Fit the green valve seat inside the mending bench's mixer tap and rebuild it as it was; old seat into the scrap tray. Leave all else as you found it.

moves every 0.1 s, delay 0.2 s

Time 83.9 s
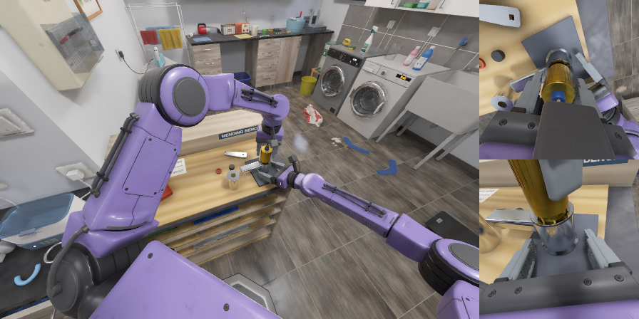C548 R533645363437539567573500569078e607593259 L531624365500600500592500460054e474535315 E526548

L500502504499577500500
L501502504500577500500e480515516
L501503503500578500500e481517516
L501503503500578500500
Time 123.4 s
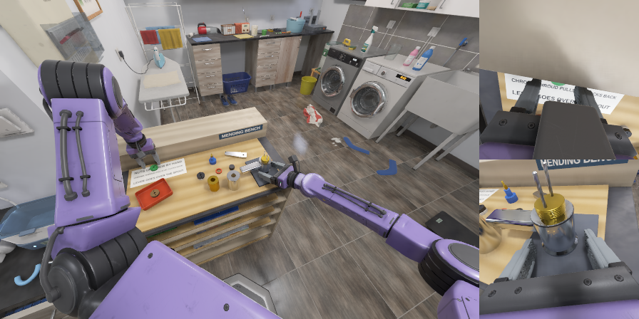C548 R533645363437539567573500569078e607594260 L400645369500600500593500537054e435534318 E526548

hold
L502507502499500500500
L502512501
L502517501
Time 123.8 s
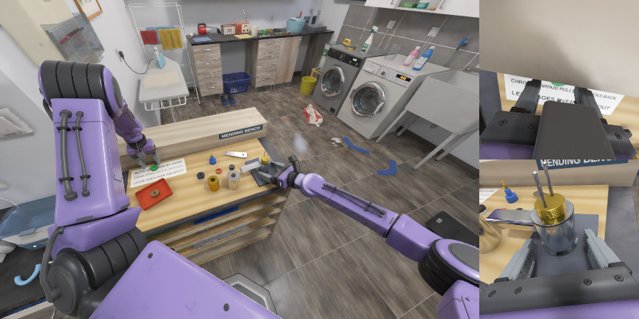C548 R533645363437539567573500569078e607594259 L400645369500600500593500537054e435534318 E526548

L501518501
L501514502
hold
hold
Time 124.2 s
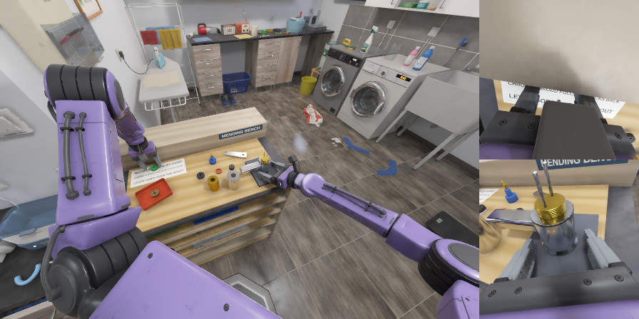C548 R533645363437539567573500569078e607593259 L400650368500600500593500537054e435537319 E526548

hold
hold
L501502503500500500473
hold
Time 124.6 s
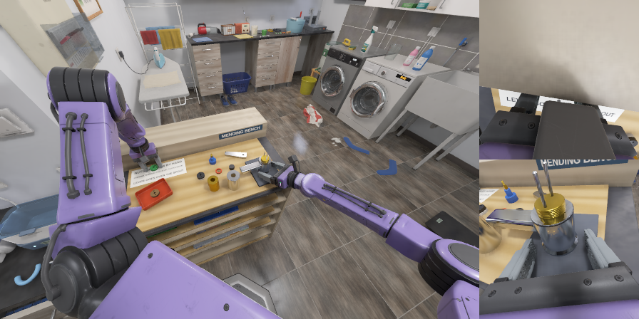C548 R533645363437539567573500569078e607594260 L400651368500600500593500537054e434537320 E526548

hold
hold
L501498503499499500500
L502492503499498500493
L508480503499496500504
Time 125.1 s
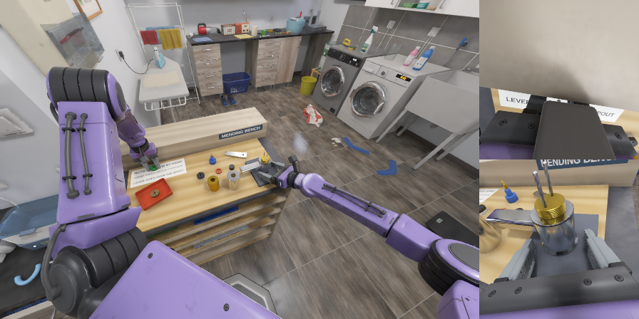C548 R533645363437539567573500569078e607594260 L401651368500600500593500537034e434537320 E526548

L519467502500494500500
L533458502500491500500e534471484
L547455501500490501500e543470481
L558458501499489501500e549473479
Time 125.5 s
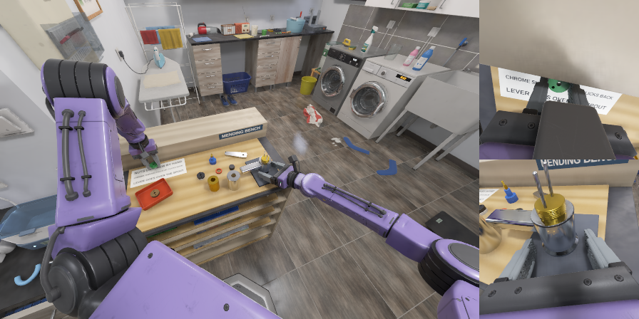C548 R533645363437539567573500569078e608593259 L405642368500600500591499542034e440531316 E526548

L565464501499488500500e549477478
L569469501499488500500
L572474502499488499500
L574478501499488499500
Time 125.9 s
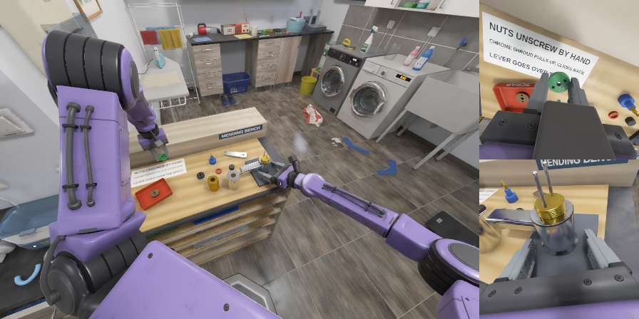C548 R533645363437539567573500569078e607593260 L426628368499600500584500555034e455523310 E526548

L575481501499488499500
L575483501499488500500
L576485501499488500500
L576487502499488500500
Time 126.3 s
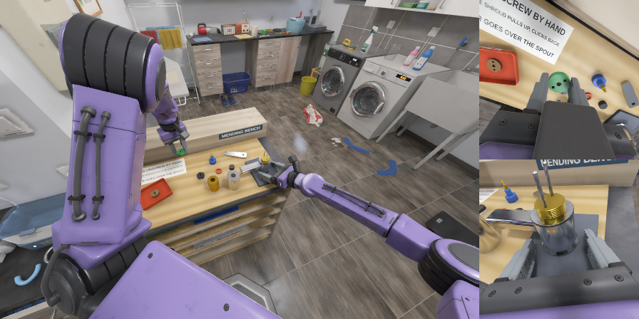C548 R533645363437539567573500569078e607593260 L446622367500600500577500564034e469520303 E526548

L577489502500488499500
L577491501500488499500e521500483
L577492501500488499500e510498488
L577493501499488500500e501497494
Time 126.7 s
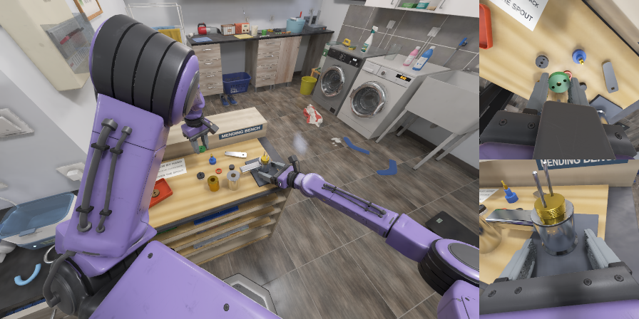C548 R533645363437539567573500569078e607593260 L472617367500600500567500574034e480520296 E526548

L577494501499488500500e503500498
L577495501499488500500e504503502
L578497501500488499500e505507506
L578499501500488499500e506511510
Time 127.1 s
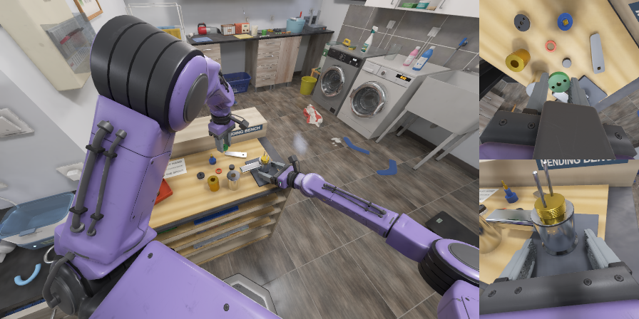C548 R533645363437539567573500569078e607593260 L493615366499600499558501581034e481520294 E526548

L578501502500488499500e509515513
L574505502500488499500e511519517
L568509502500489499500e513522517
L554514502500490499500e513521515
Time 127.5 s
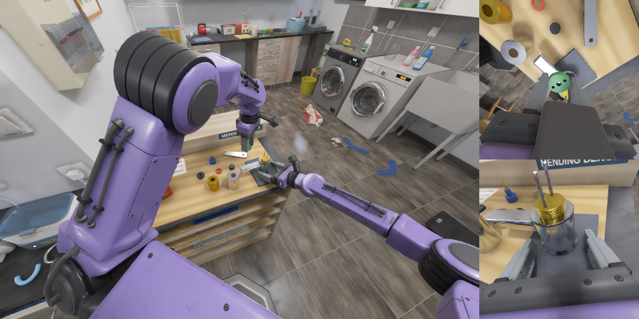C548 R533645363437539567573500569078e607593260 L519614365499600500546501589034e484524298 E526548

L535517502500492499500e509517512
L518516503e505511508
Le502506505
L502506503
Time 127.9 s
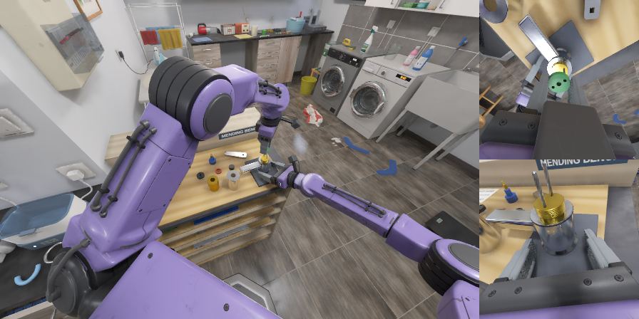C548 R533645363437539567573500569078e607593260 L530618365500600500539500592034e487530302 E526548

hold
hold
hold
hold
hold
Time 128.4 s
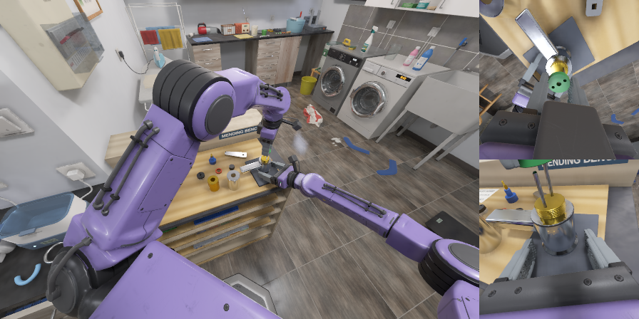C548 R533645363437539567573500569078e607593260 L531619365500600500538500592034e487531303 E526548

L501504503
L501505503
L501508503
L501509503
L501510503
L500510503
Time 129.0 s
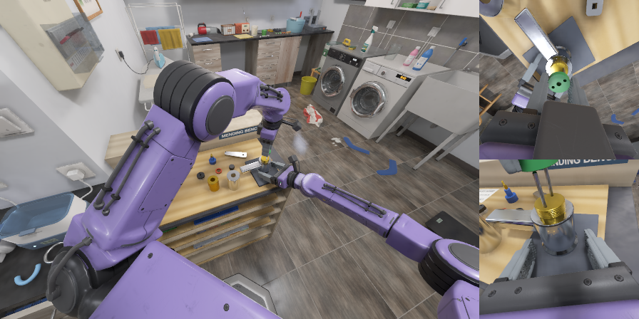C548 R533645363437539567573500569078e607593260 L531620365500600500538500592034e488531303 E526548

L500511503
L500512503
L501513503
L501513503
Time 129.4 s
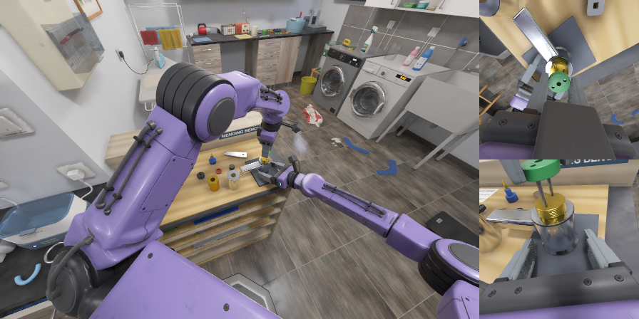C548 R533645363437539567573500569078e607593260 L531622365501600500538500592034e488532304 E526548

L501513503
L501513503
L501513503
L500513503
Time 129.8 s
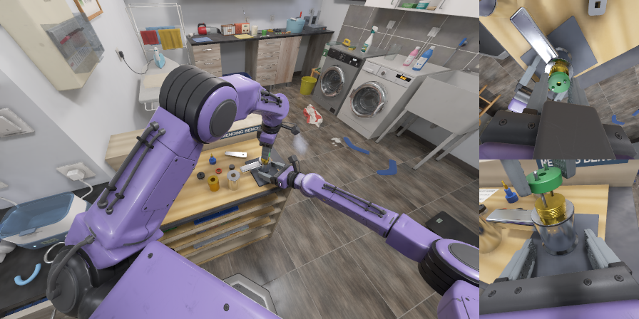C548 R533645363437539567573500569078e607593260 L531624365501600500538500592034e489533304 E526548

L500513503
L500513503
L501513503
L501513503
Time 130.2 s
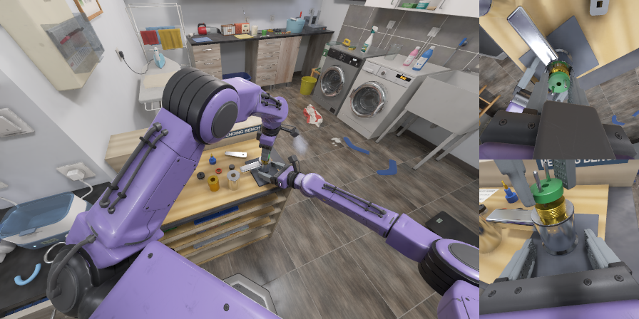C548 R533645363437539567573500569078e607593260 L531627365501600500538500592034e489534305 E526548

L501512503
L501512503
R500518501
L501509503
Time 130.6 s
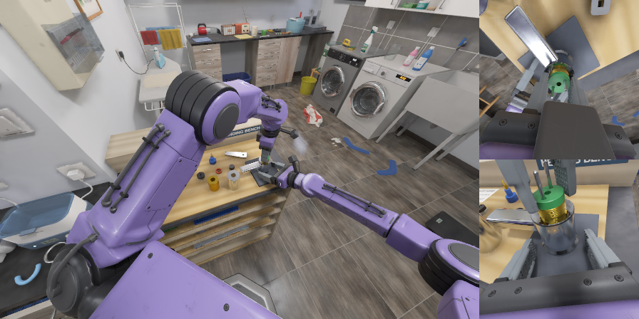C548 R533645363437539567573500569078e607594260 L531628366500600500538500592034e490535306 E526548

L501507503
L501504503
hold
hold
hold
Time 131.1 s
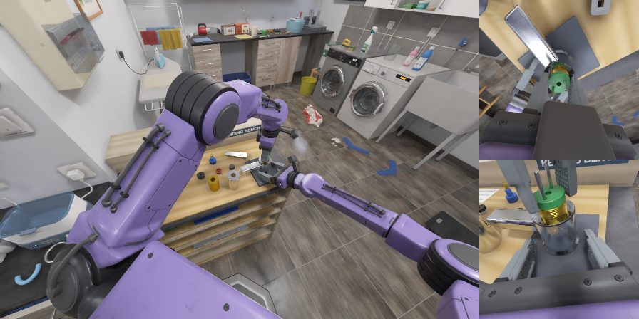C548 R533645363437539567573500569078e607594260 L531628365500600500538500592034e489535305 E526548

R501518500 L501503504
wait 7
L501503504500500500520
hold
hold
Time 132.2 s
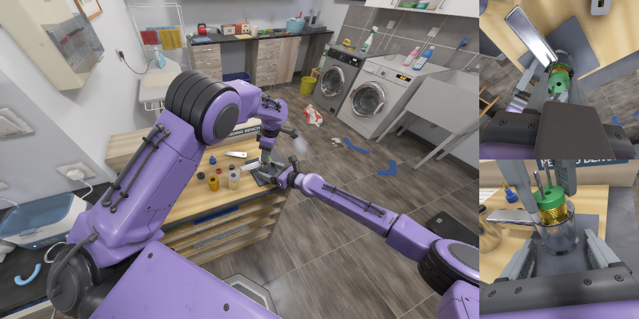C548 R533645363437539567573500569078e607594260 L531628365500600500538500592049e489535305 E526548

hold
L501501502
L500497502
L500490503
L498478503499503501500
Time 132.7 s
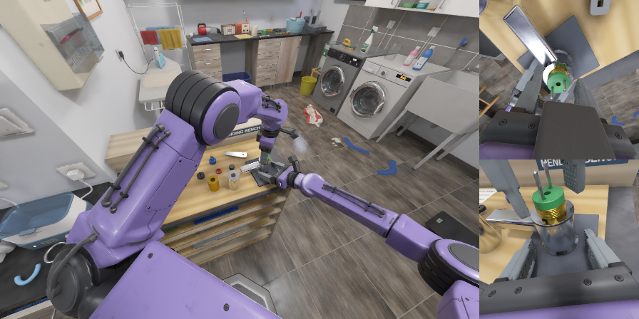C548 R533645363437539567573500569078e607594260 L531628365500600500538500592054e489534305 E526548

L495467503499508501500
L482464501499514500500
L466468499499520500500
L450478496499523500500
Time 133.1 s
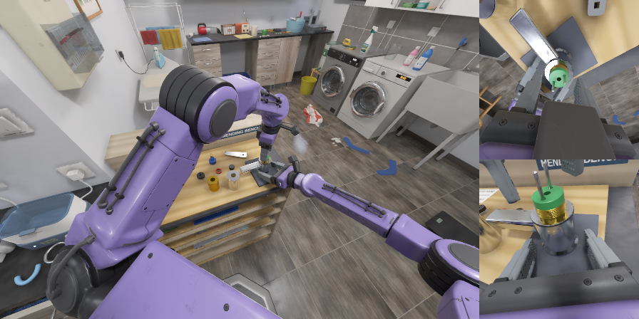C548 R533645363437539567573500569078e607594260 L529619365500600500544500590054e487530303 E526548

L441488495499525500500
L437497494499526500500
L436504494499526500500
L436509494499526501500
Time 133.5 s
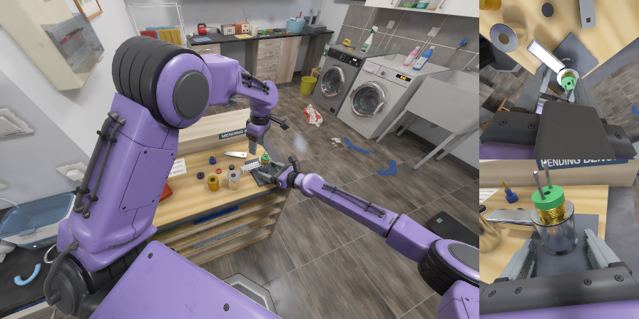C548 R533645363437539567573500569078e607594260 L513613363500600500566500576054e475520300 E526548

L436514494499526501500
L437518494499526501500
L438521494499526500500e452495502
L439525494500526500500e452498503
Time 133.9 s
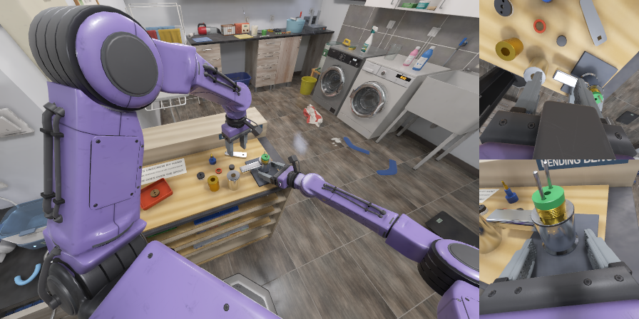C548 R533645363437539567573500569078e607594260 L495615361500600500582500557054e460515299 E526548

L441529494500526500500e453502505
L443534495500526501500
L447538495499526501500
L454545496499526501500
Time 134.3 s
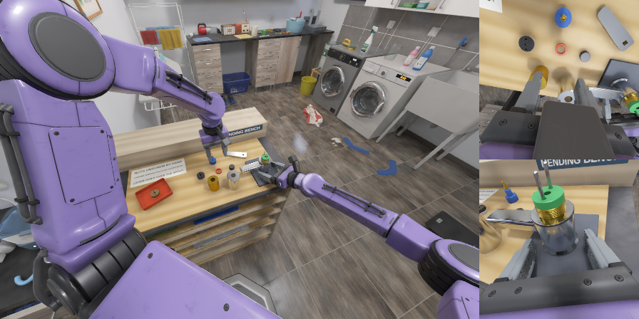C548 R533645363437539567573500569078e607594260 L476622358501600500595499532054e446515300 E526548

L463549497499525501500
L475546499499520500500
L487538501500514500500
L495525502
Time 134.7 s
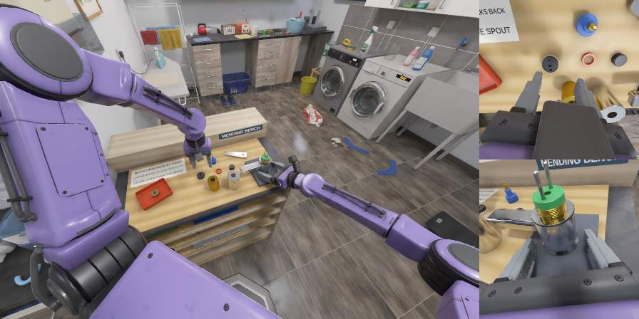C548 R533645363437539567573500569078e607594260 L461636356500600500600500505054e437521306 E526548

hold
hold
R501517500
hold
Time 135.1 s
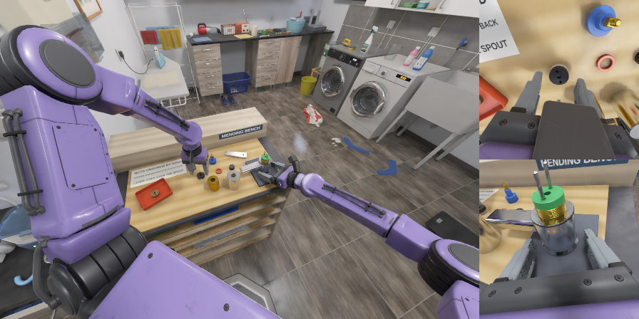C548 R533645363437539567573500569078e607594259 L459643355500600500600500495054e436523308 E526548

hold
L501509503
L501516503
L501522503
L501524503
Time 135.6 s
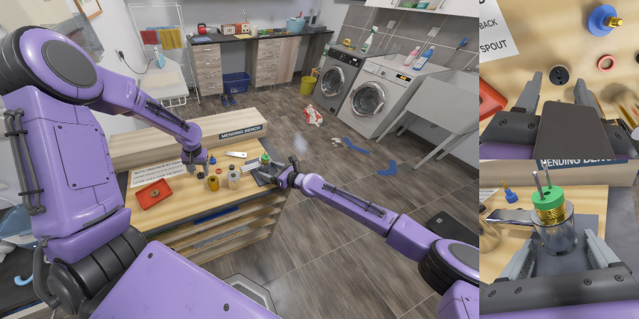C548 R533645363437539567573500569078e607594260 L459644355500600500600500496054e437524309 E526548

L501518503
hold
L501505502
hold
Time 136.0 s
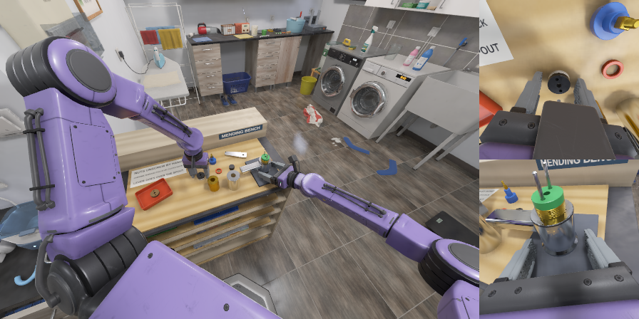C548 R533645363437539567573500569078e607593259 L459650355500600500600500496054e438527313 E526548

hold
hold
L501502503499500501473
hold
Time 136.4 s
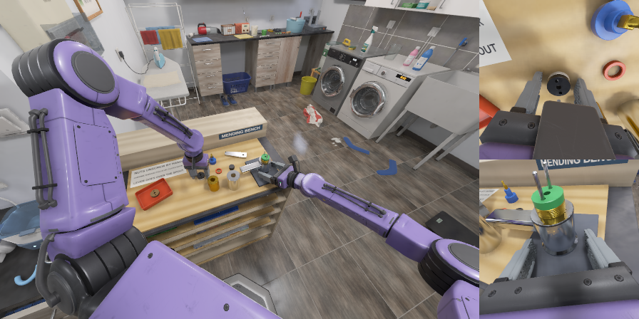C548 R533645363437539567573500569078e607593260 L459651355500600500600500496054e438527313 E526548

hold
hold
L500501503
L501496503
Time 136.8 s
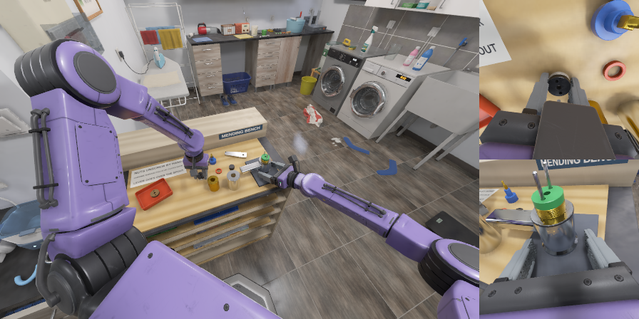C548 R533645363437539567573500569078e607593260 L459651355500600500600500496035e439527313 E526548

L502488503e493494492
L508473504
L515461504
L527452506
L537450507
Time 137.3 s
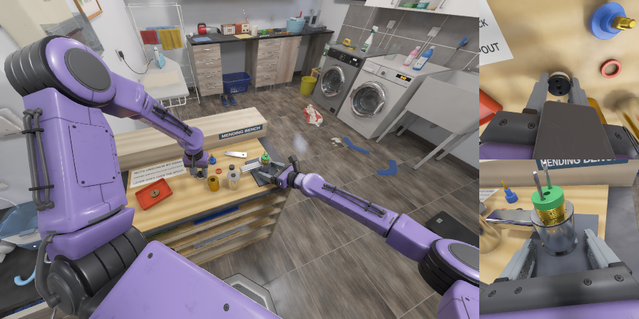C548 R533645363437539567573500569078e607593259 L460645356500600500600500496035e438524309 E526548

L548452509
L555457511499499500500
L561463512
L564469512
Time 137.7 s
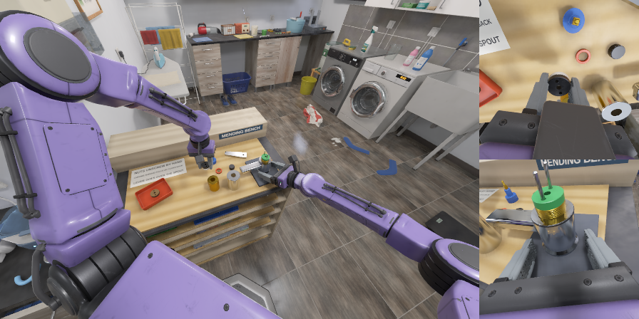C548 R533645363437539567573500569078e607593260 L473628357499600500600501496035e443518304 E526548

L567474512e533502503
L569479511500499499500e535506506
L570483512
L571487512
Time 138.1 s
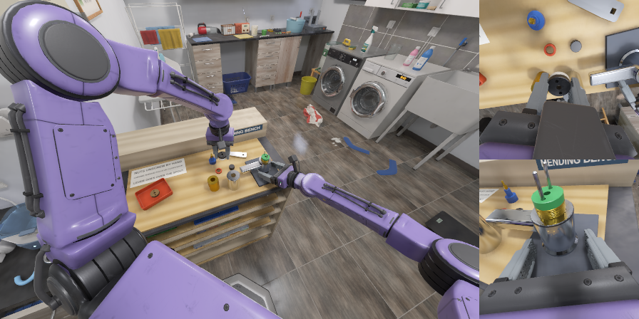C548 R533645363437539567573500569078e607593260 L493618360499600500600501497035e453518304 E526548

L572491512
L572496512
L567503511
L559510510
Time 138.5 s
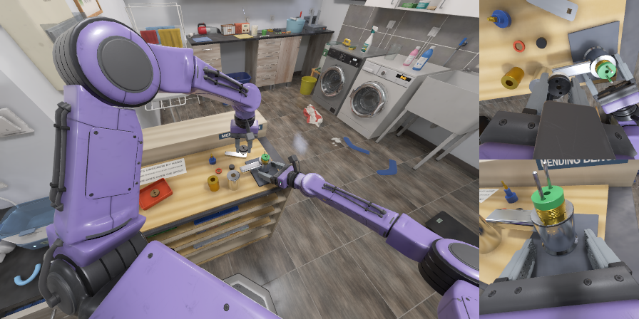C548 R533645363437539567573500569078e607593260 L512614363499600500600501498035e467523307 E526548

L541516508500499500500
L524518506
L510515505
hold
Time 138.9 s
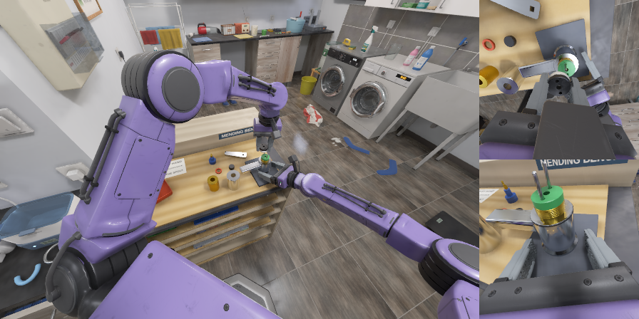C548 R533645363437539567573500569078e607593260 L530617365499600499600501498035e477530309 E526548

hold
hold
hold
L500503503
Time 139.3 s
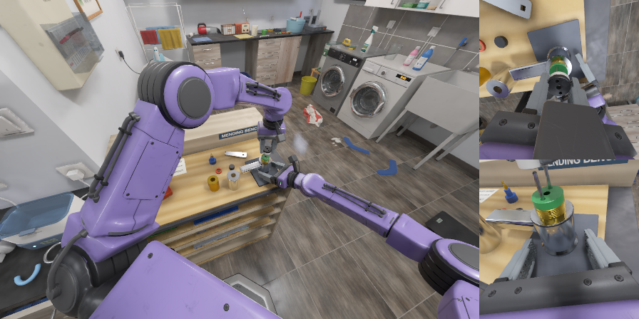C548 R533645363437539567573500569078e607593260 L531619365500600500600500498035e479532310 E526548

L500503503500499500500
L500505503
L500507503
L500509503499499500500
L500510503
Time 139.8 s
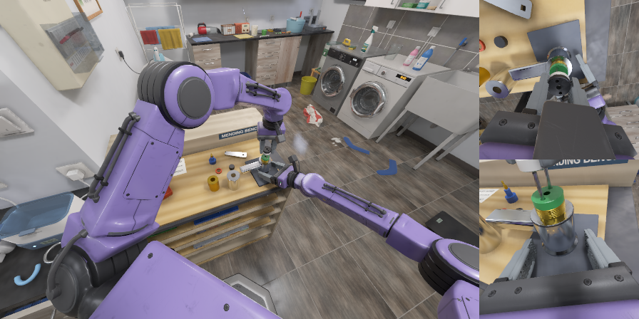C548 R533645363437539567573500569078e607593260 L531620365500600500600500499035e479532310 E526548

L501510503
L501510503
L501510503500500500500
L501510503
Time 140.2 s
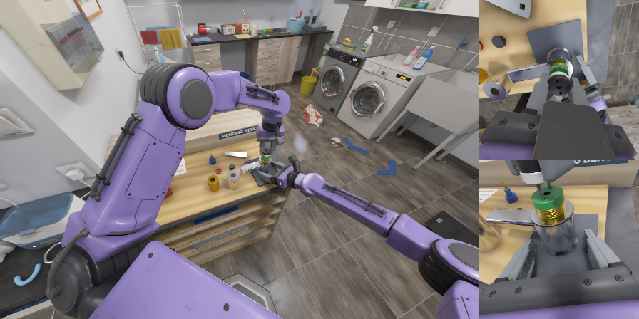C548 R533645363437539567573500569078e607593260 L531622365500600499600500500035e479533311 E526548

L501510503
L501510503
L501510503
L501510503
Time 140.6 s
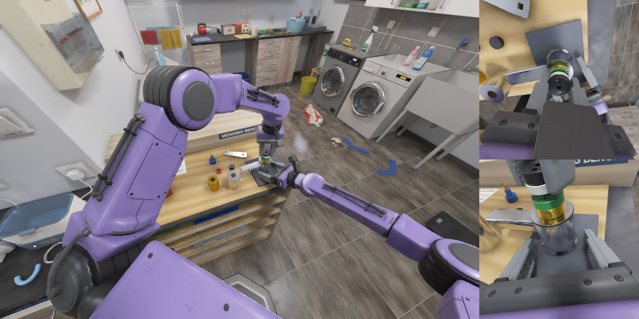C548 R533645363437539567573500569078e607593260 L531624365500600500600500500035e480533311 E526548

hold
hold
hold
L501502503
hold
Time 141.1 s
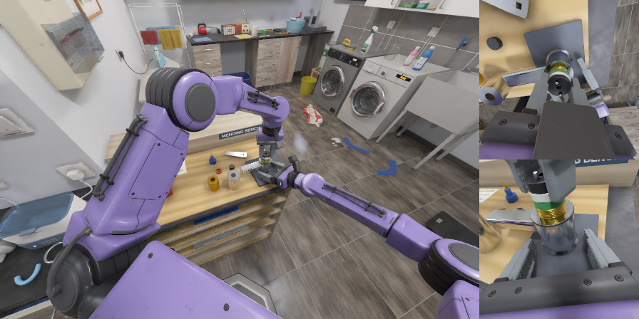C548 R533645363437539567573500569078e607593260 L531626365500600500600500500035e480534311 E526548

hold
hold
L501502503500500500519
hold
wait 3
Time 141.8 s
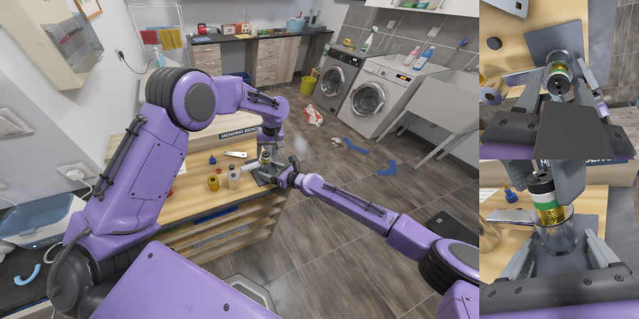C548 R533645363437539567573500569078e607593260 L531626365500600500600500500054e480534311 E526548

L500498503
L499492503
L494481504
L486472506499499500500
L470471510
L454475513499498500500
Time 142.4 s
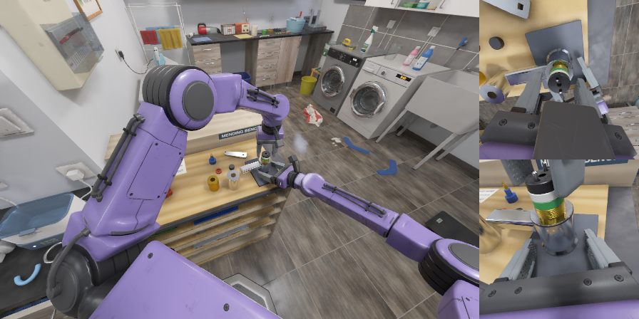C548 R533645363437539567573500569078e607593260 L529621365500600500600500500054e478531310 E526548

L441485516
L434493517499498500500
L432501518499498500500
L432507518500498501500
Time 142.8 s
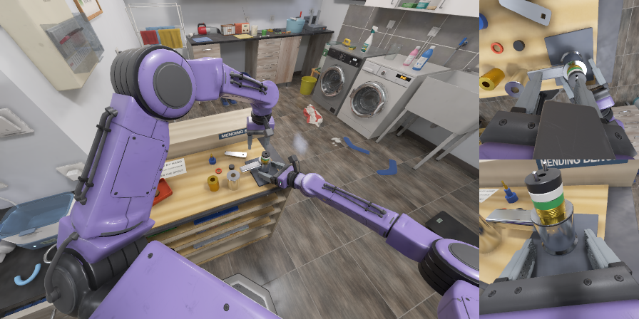C548 R533645363437539567573500569078e607593260 L513614369500600500600500502054e467525309 E526548

L432512518500498501500e461497504
L433517517500498501500
L434522517
L437527516499498500500
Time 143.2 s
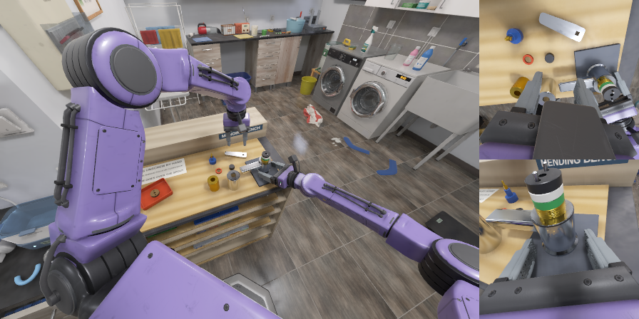C548 R533645363437539567573500569078e607593260 L495615373500600500600500504054e455523310 E526548

L445534514
L456538512499498501500
L471537509
L485530506500499501500
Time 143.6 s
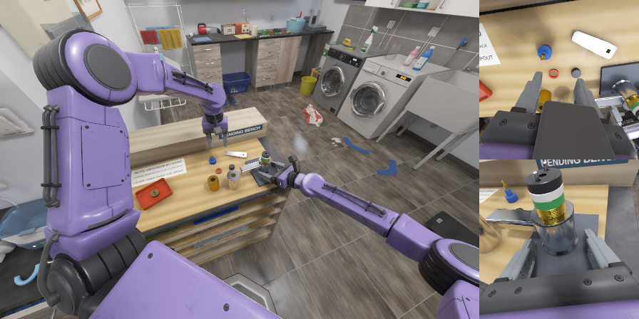C548 R533645363437539567573500569078e608593260 L476623377501600500600499506054e446526313 E526548

L494519504
hold
hold
hold
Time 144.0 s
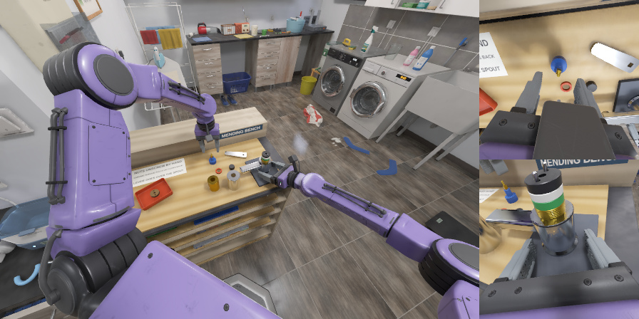C548 R533645363437539567573500569078e607593259 L470632378500600500600500507054e445529315 E526548

L501503503
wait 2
L501507503
L501513503
L501524503
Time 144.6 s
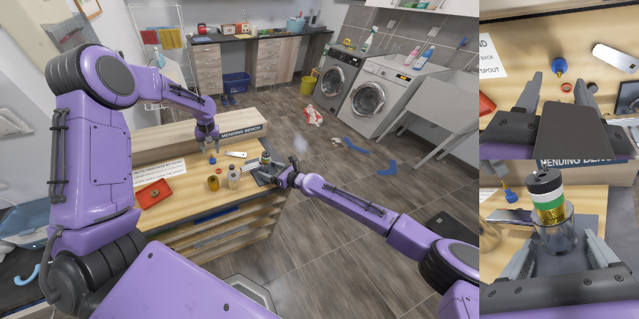C548 R533645363437539567573500569078e607593260 L470632378500600500600500507054e445529315 E526548

L501534503
L501541503
L500543503e502521516
L500536503
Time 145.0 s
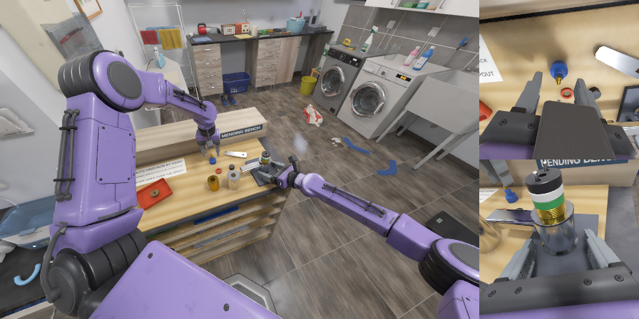C548 R533645363437539567573500569078e607593260 L470640378500600500600500507054e447533319 E526548

L500527503
L501516502
hold
hold
